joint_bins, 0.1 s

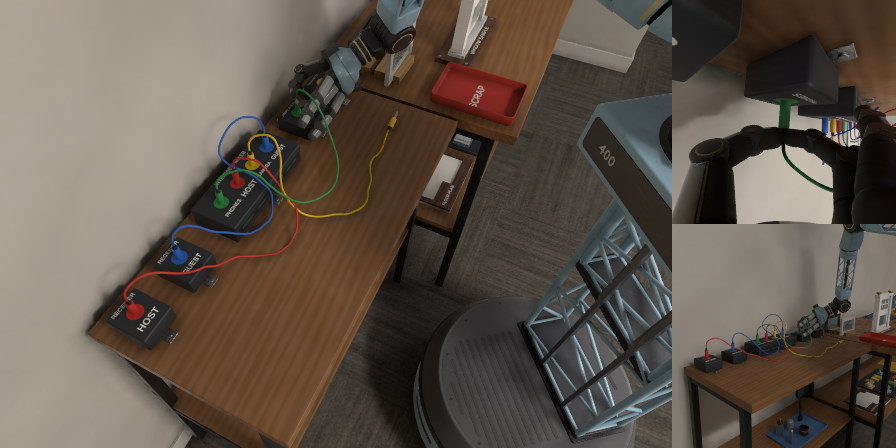R joints 60 72 -12 89 -82 -70 -68, 546 -595 83, 87 16 -46, -19 98 -2, 0, tips 0 -13 156, 30 99 175, 0 9 158, -30 106 172. Torso joints 687. Base. Camera 641 335 856, -12 -58 -81, -98 20 0

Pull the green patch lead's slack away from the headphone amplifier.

128 128 128 128 128 128 128 0 128 128 128 128 128 128 128 128 128 128 128 128 128 128 128 128
